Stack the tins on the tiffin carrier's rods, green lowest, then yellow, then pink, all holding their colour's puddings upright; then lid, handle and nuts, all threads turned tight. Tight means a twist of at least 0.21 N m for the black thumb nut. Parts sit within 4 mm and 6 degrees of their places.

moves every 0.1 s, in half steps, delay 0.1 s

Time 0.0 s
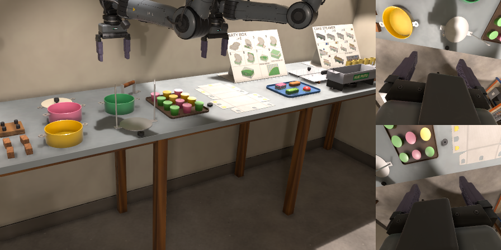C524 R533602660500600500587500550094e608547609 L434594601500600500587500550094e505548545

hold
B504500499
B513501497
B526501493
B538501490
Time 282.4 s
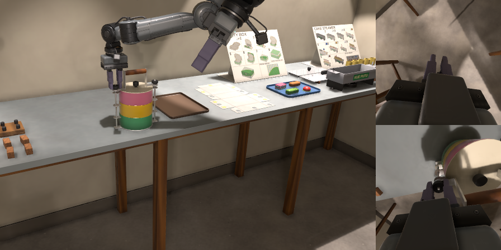C524 R433626609500600501591500542025e519551605 L507562463448583479512532594015e583485415

hold
hold
R501500498500528500500
R501500498497550501500
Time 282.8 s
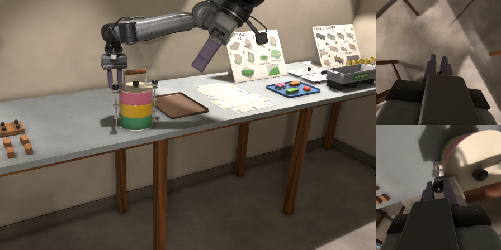C524 R433626609500600501595500531025e518551604 L507562463448583479512532594015e583485415

R501500498497556501500
R501500498500554500500
R501500498500536500500
R500500500
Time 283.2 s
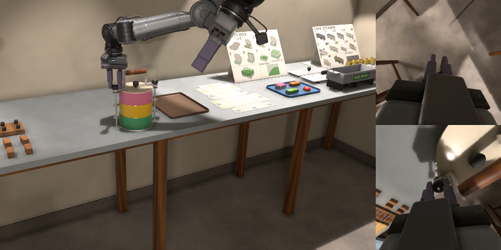C524 R433626609500600500600500495026e516549601 L507562462448583479512532594015e583485415

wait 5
R501500503
hold
hold
R501500503500504500510
hold
hold
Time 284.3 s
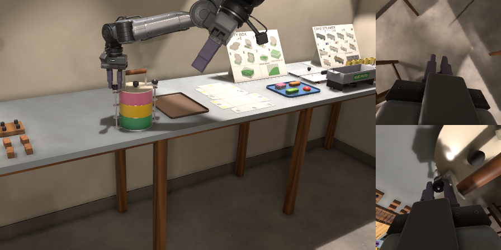C524 R433626609500600500600500493026e516549600 L507562462448583479512532594015e583485415

hold
hold
R498500499500502500500
hold
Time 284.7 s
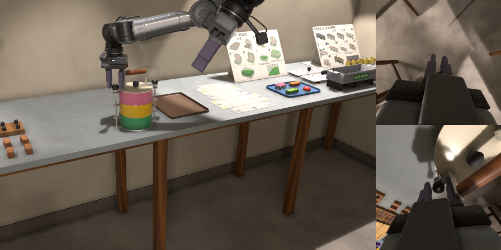C524 R433626610500600500600500491036e516549600 L507562462448583479512532594015e583485415

hold
hold
hold
R500480500
R500454500500500500524
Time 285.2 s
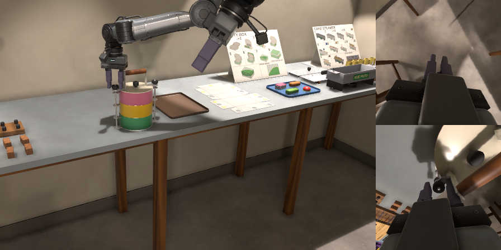C524 R433625609500600500600500490036e515549600 L507562462448583479512532594015e583485415

R499424502
R507410495
R542434469
R579474443
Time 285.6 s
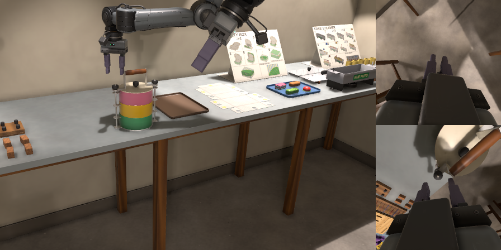C524 R434608608499600500600501490053e517551609 L506562463448583479512531594015e583485415

R599502428
R599510428
R596514431
R591518435
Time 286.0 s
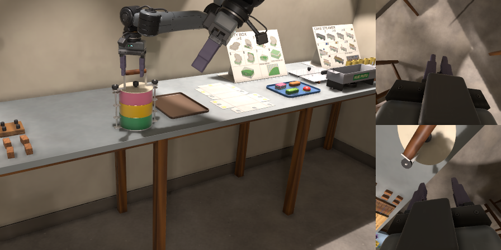C524 R455608594499600500600501490060e531554618 L507562462448583479512531594015e583485415

R578516445
R562516455
R542514469
R526512479
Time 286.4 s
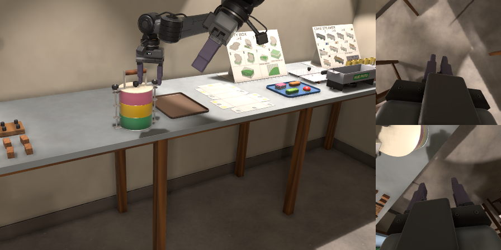C524 R471612582500600500600500491060e541556621 L507562462448583479512532594015e583485415

R512508490
hold
hold
hold
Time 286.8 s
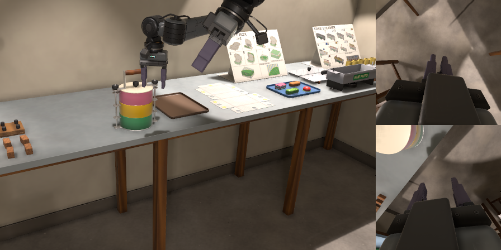C524 R473613580500600500600500490060e543556620 L507562462448583479512532594015e583485415

hold
hold
hold
hold
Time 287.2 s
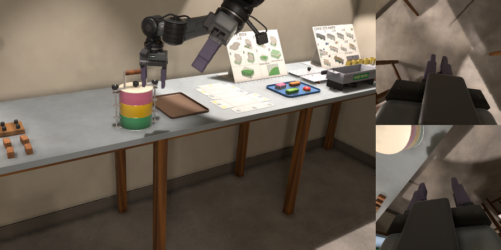C524 R473613580500600500600500490060e543556620 L507562462448583479512532594015e583485415

hold
hold
hold
hold
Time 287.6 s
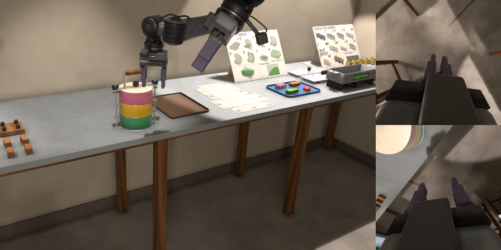C524 R473613580500600500600500490060e543556620 L507562462448583479512532594015e583485415

done
